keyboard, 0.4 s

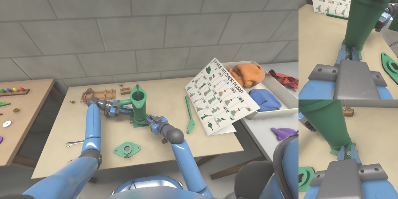R 2 643 374, -53 47 70, 80 0 61, 19. L -116 643 424, 94 33 -5, -5 0 -100, 19. Base. Camera 716, 0 78 63, 100 0 0

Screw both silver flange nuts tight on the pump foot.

R> f1 q12 L> s1 q12
